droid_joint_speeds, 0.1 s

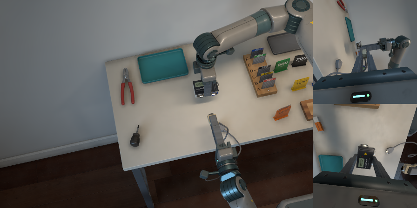R joints -2 88 6 106 89 -95 20, 434 -612 110, -1 0 -100, 7 100 0, 59. L joints 38 -13 -64 84 -109 28 53, 449 -453 134, 0 -100 -2, 0 -2 100, 14. Torso joints 696. Camera 665 144 1473, -2 -47 -88, -98 20 -8

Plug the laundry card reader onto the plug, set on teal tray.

[-0.80, -0.05, 0.89, 0.05, -0.03, -0.05, 1.38, 0.61, -0.02, 0.01, -0.02, -0.03, 0.08, -0.04, -0.09, 1.00, 0.024]
